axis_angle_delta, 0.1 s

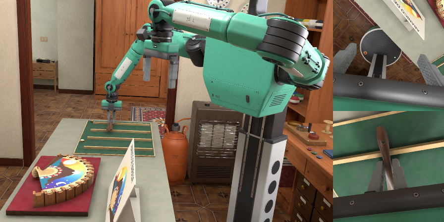R 123 -831 34, 0 -2 -100, -80 61 -1, 15. L 499 -9 460, 0 0 -100, 0 -100 0, 110. Base. Camera 1213 806 672, -65 -70 -27, -74 66 7

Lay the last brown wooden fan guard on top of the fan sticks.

right position: 0.1 0.1 3.6; rotation: 0.94 -0.09 -0.31 0.1; gripper: 0.0
left position: 0.0 0.1 0.0; rotation: -0.98 -0.21 -0.05 0.1
base: 0.0 0.0 0.0
